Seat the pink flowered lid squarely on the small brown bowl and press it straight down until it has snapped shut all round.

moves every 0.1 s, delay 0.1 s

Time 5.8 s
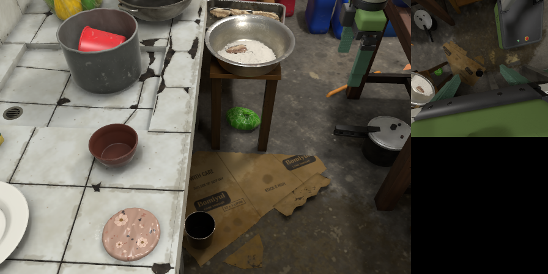C548 R580636433500600500495500400110e587569408

hold
R495500500
R488500501501500501500
R472500501502500502500
R456500501503499503496
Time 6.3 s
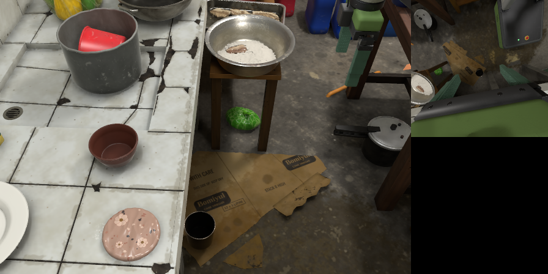C548 R577636433499600501495501400110e584569408

R441499499503499504500
R432499497504499505500
R428499493504499505500
R427498490504499506497
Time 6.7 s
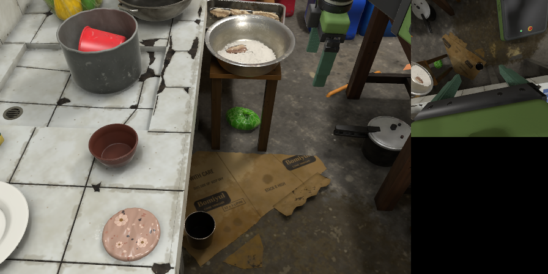C548 R556636432495600505496505400106e569569406

R428498487503499506500
R428498485502499507500
R429498482502499507500
R429497479502499507497
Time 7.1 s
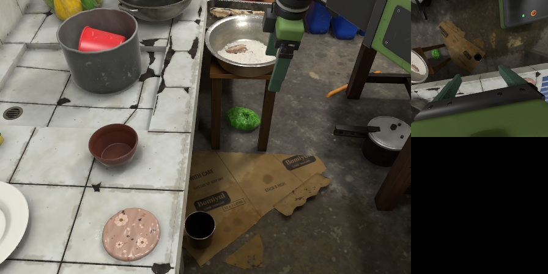C548 R531636427488599508497508400103e552569400

R430497476502499508500
R431497474501498508500
R432496471500498508500
R433496468500499507497
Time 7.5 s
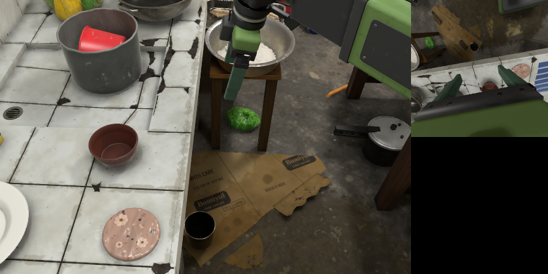C548 R508635418480598510498509400100e537569393

R434496465500499507500
R436496463500499507500
R438495461499499507500
R440495459498499508497
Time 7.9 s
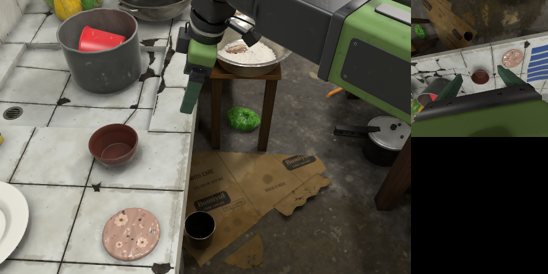C548 R486634406473596509498509400097e522569383

R441495457498499508500
R442495455498499508500
R444495452498499507500
R446495450497499507500
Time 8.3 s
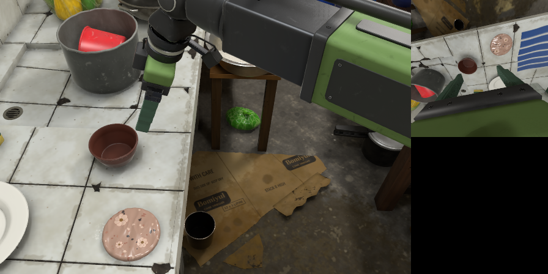C548 R467632391465594507498507400094e510569371

R448495448496499507500
R450494447496499507497
R454494448496499506500
R459495451497499506500
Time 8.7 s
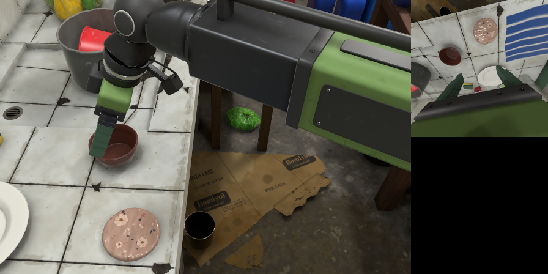C548 R450630373459591503499503400091e499569359

R468495460497499505500
R478496471
R487498483498499502500
R494499492
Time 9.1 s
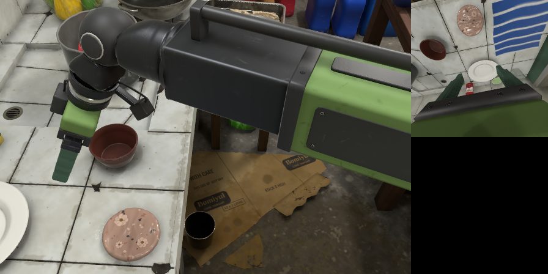C548 R441629362455589501499501400091e494569351

hold
hold
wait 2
R500502500
R500507500e501507499
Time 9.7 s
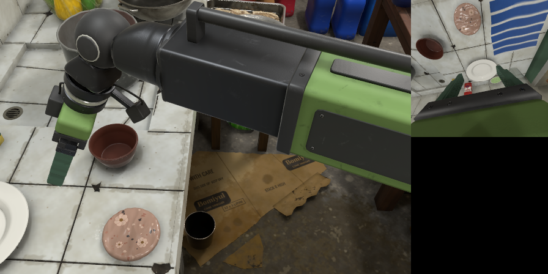C548 R440629361455589500500500400091e493569351

R500513500e501513499
R500519500e501519499
R500524500e500523500
R500529500e499526500
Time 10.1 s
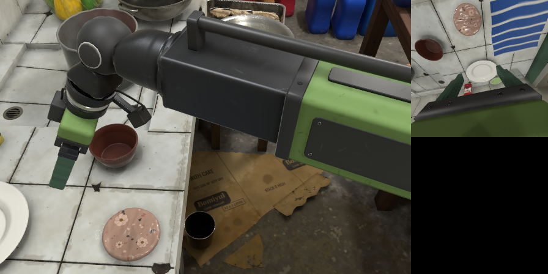C548 R440634361455589500500500400091e493575351

R500533500e496528500
R500535500e496529500
R500535500e496529500
R500533500e498529500
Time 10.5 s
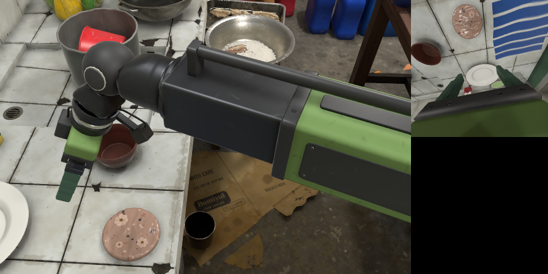C548 R440644361456590500500500400091e492585351

R500534500e499529500
R500533500e499529500
R500533500e499529500
R500533500e500529500
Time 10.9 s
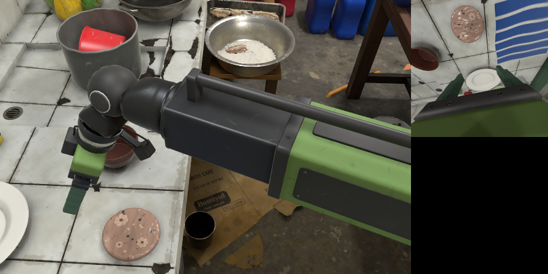C548 R440654361457590500500500400091e492595351

R500533500e499529500
R500533500e499529500
R500533500e499529500
R500532500e500529500
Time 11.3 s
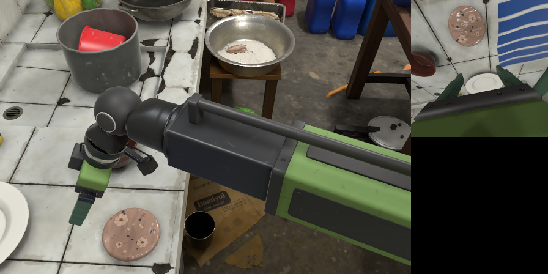C548 R440664361456590500500500400091e492605351

R500534500e499529500
R500533500e499529500
R500533500e499529500
R500533500e499529500
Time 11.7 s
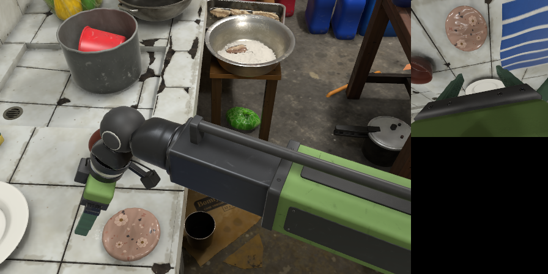C548 R440674361457590500500500400091e492615351

R500532500e500529500
R500532500e500529500
R500533500e499529500
R500533500e499529500
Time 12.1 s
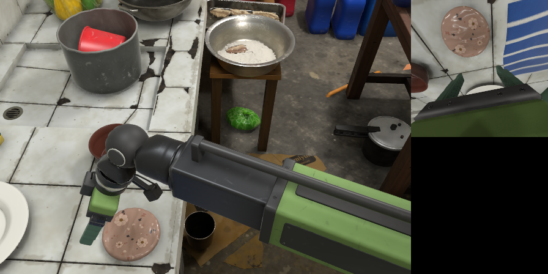C548 R440684361456590500500500400091e493625351

R500530500e501529500
R499525500e504528500
R500519500e504521500
R500512500e502513500
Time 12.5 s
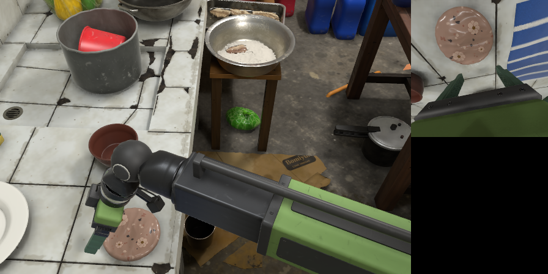C548 R440693361455589500500500400091e493634351

hold
hold
hold
R497500503
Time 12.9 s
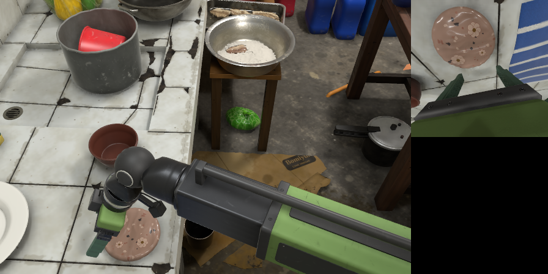C548 R440695361455589500500500400091e493635351

R494500506
R492500509
R492500509
R495500507
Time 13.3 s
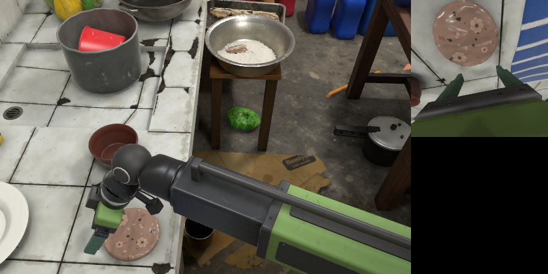C548 R438695363455589500500500400091e491635353

hold
hold
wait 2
R500502500
R500504500
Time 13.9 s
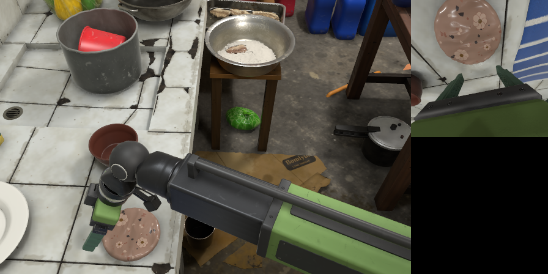C548 R438695364455589500500500400091e490635354

R500505500
hold
hold
hold
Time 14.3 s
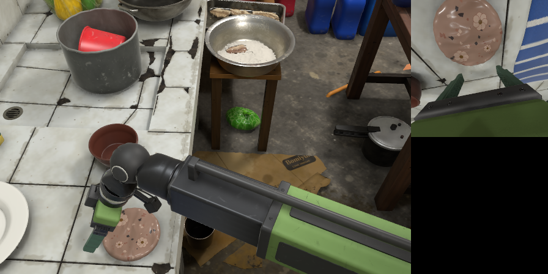C548 R438697364455589500500500400091e490637354

hold
R501504500500500496500
R503508500500500492500
R507511499500500488500
R511511499500500488500
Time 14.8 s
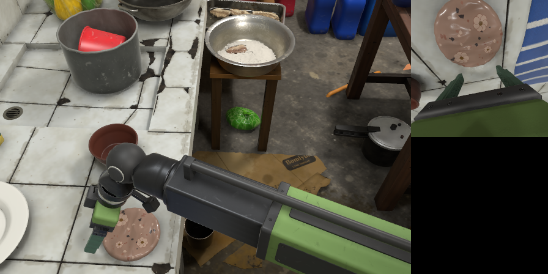C548 R439699364461592500500500400091e487637354

R519508499500500491500
R526504500
R534502500
R539500500
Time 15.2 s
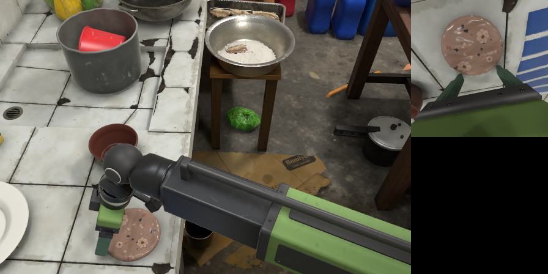C548 R446700364468595500500500400091e490637354

R542500500
R542500500500500499500
R539500500
R534500500
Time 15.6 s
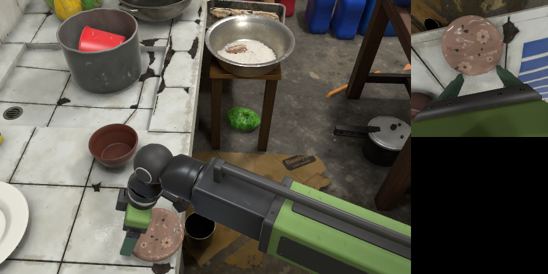C548 R460700364468595500500500400091e504637353

R526500500
R517500500
R507498499500500503500
R498494500500500508500
